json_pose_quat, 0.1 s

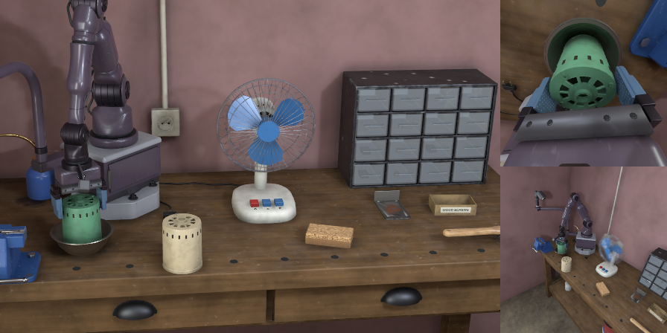R 139 -241 110, 0 0 -100, -38 -93 0, 94. Camera 1542 -1402 923, -57 73 -37, 79 62 1
{"arm": {"position": [0.139, -0.241, 0.110], "rotation": [0.001, -0.981, 0.193, 0.000], "gripper": 0.094}}

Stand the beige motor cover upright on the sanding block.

{"arm": {"position": [0.140, -0.241, 0.140], "rotation": [0.002, -0.981, 0.193, 0.001]}}
